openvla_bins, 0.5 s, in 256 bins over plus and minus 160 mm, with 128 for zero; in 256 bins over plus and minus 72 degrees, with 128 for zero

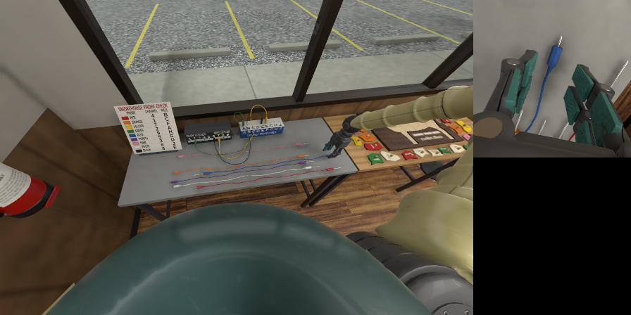R 574 -33 967, 0 57 82, 21 80 -56, 46. Base. Head -6 55. Camera 826, 0 -57 -82

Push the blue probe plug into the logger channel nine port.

129 141 148 128 126 125 63 128 128 128 128 128
